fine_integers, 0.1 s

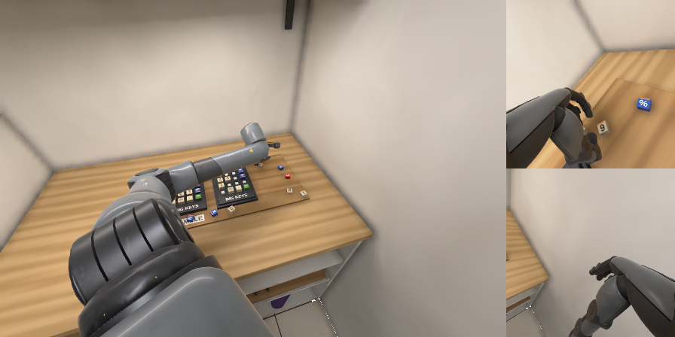R 451 -54 408, 0 0 -100, 100 -1 0, 96, tips 17 -13 122, 29 106 123, 6 107 125, -18 107 121. L 559 567 52, -1 0 -100, -69 -73 1, 15, tips 17 -24 108, 26 -68 109, 6 -43 75, -13 -40 67. Base. Head 50 42. Camera 106 64 607, 48 57 -67, 76 -65 0
45074,-5383,40790,-22321,-22070,-58,9600,1685,-1270,12194,2906,10596,12350,560,10700,12461,-1797,10679,12108,55856,56740,5165,29152,-11584,-110,1504,1713,-2426,10765,2590,-6813,10893,560,-4348,7474,-1310,-4024,6673,0,0,0,8677,7295

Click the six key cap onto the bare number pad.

44936,-5389,40827,-22315,-22068,-66,9600,1682,-1267,12195,2905,10594,12350,560,10697,12462,-1797,10676,12109,56444,56673,4643,29450,-11110,-198,1480,1722,-2433,10766,2544,-6822,10888,560,-4358,7414,-1321,-4032,6628,7,0,7,8669,7295
